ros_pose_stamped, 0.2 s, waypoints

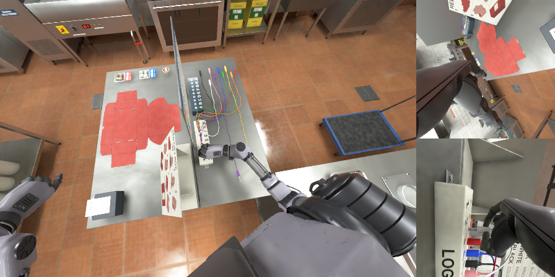R 431 -136 74, 88 23 -42, -11 95 30, 1, tips 14 35 107, 22 57 109, 5 45 63, -12 43 55, -28 41 51. L 546 431 353, 77 41 -49, -28 90 33, 71, tips 15 12 123, 26 -104 124, 5 -44 74, -11 -40 66, -27 -37 59. Base. Head -34 69. Camera 206 -32 843, 30 -20 -93, -57 -82 0
right_pose: {position: {x: 0.4311, y: -0.1356, z: 0.0736}, orientation: {x: 0.030, y: 0.841, z: 0.157, w: 0.517}}
right_gripper: {position: 0.0014}
right_thumb: {thumb_x: 0.0142, thumb_y: 0.0346, thumb_z: 0.1072}
right_index: {index_x: 0.0218, index_y: 0.0565, index_z: 0.1085}
right_middle: {middle_x: 0.0050, middle_y: 0.0453, middle_z: 0.0626}
right_ring: {ring_x: -0.0118, ring_y: 0.0433, ring_z: 0.0553}
right_little: {little_x: -0.0279, little_y: 0.0409, little_z: 0.0508}
left_pose: {position: {x: 0.5458, y: 0.4306, z: 0.3529}, orientation: {x: -0.049, y: 0.863, z: 0.214, w: 0.456}}
left_gripper: {position: 0.0712}
left_thumb: {thumb_x: 0.0150, thumb_y: 0.0123, thumb_z: 0.1230}
left_index: {index_x: 0.0258, index_y: -0.1044, index_z: 0.1245}
left_middle: {middle_x: 0.0050, middle_y: -0.0436, middle_z: 0.0742}
left_ring: {ring_x: -0.0113, ring_y: -0.0401, ring_z: 0.0662}
left_little: {little_x: -0.0270, little_y: -0.0373, little_z: 0.0594}
base: {forward: 0.0000, left: 0.0000, turn_left: 0.000}
head: {pan: -0.601, tilt: 1.201}

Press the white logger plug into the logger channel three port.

right_pose: {position: {x: 0.4290, y: -0.1368, z: 0.0663}, orientation: {x: 0.030, y: 0.842, z: 0.156, w: 0.516}}
right_gripper: {position: 0.0000}
right_thumb: {thumb_x: 0.0172, thumb_y: 0.0450, thumb_z: 0.1027}
right_index: {index_x: 0.0207, index_y: 0.0464, index_z: 0.1030}
right_middle: {middle_x: 0.0050, middle_y: 0.0450, middle_z: 0.0622}
right_ring: {ring_x: -0.0116, ring_y: 0.0427, ring_z: 0.0554}
right_little: {little_x: -0.0276, little_y: 0.0407, little_z: 0.0501}
left_pose: {position: {x: 0.5455, y: 0.4307, z: 0.3527}, orientation: {x: -0.049, y: 0.863, z: 0.214, w: 0.455}}
left_gripper: {position: 0.0717}
left_thumb: {thumb_x: 0.0150, thumb_y: 0.0120, thumb_z: 0.1231}
left_index: {index_x: 0.0259, index_y: -0.1044, index_z: 0.1244}
left_middle: {middle_x: 0.0050, middle_y: -0.0440, middle_z: 0.0741}
left_ring: {ring_x: -0.0111, ring_y: -0.0394, ring_z: 0.0664}
left_little: {little_x: -0.0269, little_y: -0.0374, little_z: 0.0593}
base: {forward: 0.0001, left: -0.0001, turn_left: 0.000}
